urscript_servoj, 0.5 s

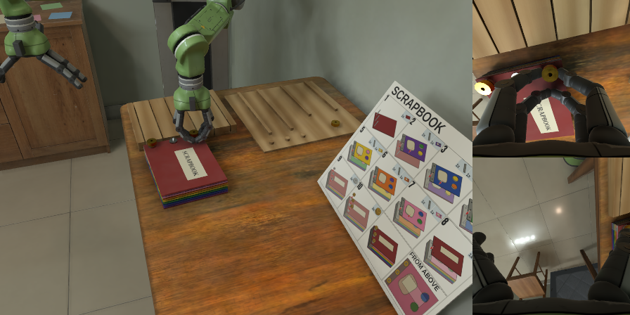R joints 12 0 83 21 48 -131 -59, 548 -299 198, 0 0 -100, -7 100 0, 126, tips 18 -100 127, 18 103 129, -18 101 129, -18 -103 128. L joints -14 1 65 22 34 -106 -33, 542 79 58, 0 0 -100, -15 99 0, 18, tips 19 15 146, 18 -19 146, -18 -5 143, -18 5 143. Torso joints 726. Base. Camera 1448 226 654, -81 -3 -59, -4 100 0
servoj([0.2136, 0.0032, 1.4504, 0.3672, 0.8309, -2.2868, -1.0271]) # right
rq_move(0) # right
set_thumb([0.018, -0.100, 0.127]) # right
set_index([0.018, 0.103, 0.129]) # right
set_middle([-0.018, 0.101, 0.129]) # right
set_ring([-0.018, -0.103, 0.128]) # right
servoj([-0.2515, 0.0158, 1.1395, 0.3765, 0.5851, -1.8483, -0.5800]) # left
rq_move(218) # left
set_thumb([0.019, 0.015, 0.146]) # left
set_index([0.018, -0.019, 0.146]) # left
set_middle([-0.018, -0.005, 0.143]) # left
set_ring([-0.018, 0.005, 0.143]) # left
set_torso([0.726])
set_base([0.000, 0.000, 0.0000])

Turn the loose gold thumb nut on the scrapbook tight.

servoj([0.2138, 0.0053, 1.4492, 0.3661, 0.8311, -2.2870, -1.0272]) # right
set_thumb([0.018, -0.101, 0.127]) # right
set_middle([-0.018, 0.102, 0.129]) # right
set_ring([-0.018, -0.102, 0.128]) # right
servoj([-0.2601, 0.0248, 1.1142, 0.3929, 0.5869, -1.8533, -0.7441]) # left
rq_move(249) # left
set_thumb([0.018, -0.006, 0.136]) # left
set_index([0.019, 0.009, 0.133]) # left
set_middle([-0.018, 0.014, 0.132]) # left
set_ring([-0.018, -0.014, 0.132]) # left
set_base([0.000, 0.000, -0.0001])
